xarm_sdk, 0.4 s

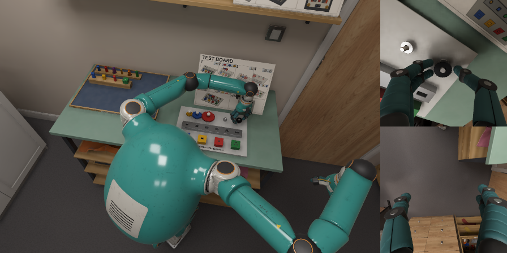R 272 -555 1013, 0 0 -100, 89 46 0, 126, tips 0 -75 146, 12 74 147, -12 74 147. L 558 -90 842, 0 0 -100, 83 -56 0, 39, tips 0 28 145, 12 -28 147, -12 -27 147. Base. Camera -279 -306 1824, 50 33 -80, 60 -80 5
right.set_servo_cartesian([271.6, -555.1, 1013.2, 180.0, -0.2, 117.3])
right.set_gripper_position(850)
right.move_thumb(0.0, -74.9, 145.6)
right.move_index(11.5, 73.7, 146.7)
right.move_middle(-11.5, 73.7, 146.7)
left.set_servo_cartesian([558.5, -90.0, 841.6, 179.8, 0.1, 56.0])
left.set_gripper_position(261)
left.move_thumb(0.0, 28.3, 145.4)
left.move_index(11.5, -27.5, 146.7)
left.move_middle(-11.5, -27.5, 146.7)
base.move(0.0, 0.0, 0.0)

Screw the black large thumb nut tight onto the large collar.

right.set_servo_cartesian([271.7, -555.1, 1013.4, 180.0, -0.2, 117.3])
right.move_index(11.5, 73.6, 146.8)
right.move_middle(-11.5, 73.6, 146.8)
left.set_servo_cartesian([558.6, -89.8, 841.7, 179.8, 0.1, 56.0])
left.set_gripper_position(111)
left.move_thumb(0.0, 13.7, 142.3)
left.move_index(11.5, -14.8, 144.5)
left.move_middle(-11.5, -15.2, 144.6)
